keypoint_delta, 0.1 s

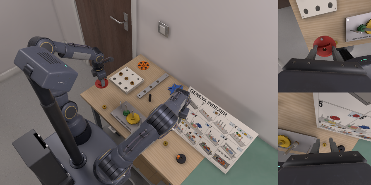R 210 1150 699, 0 100 0, 90 0 -44, 32. L -231 1121 959, 0 100 1, 47 0 -88, 49. Base. Camera 1292, 0 79 61, 100 0 0

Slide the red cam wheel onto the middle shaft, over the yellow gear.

R500500500 L526499493503501514494501486 B500500500
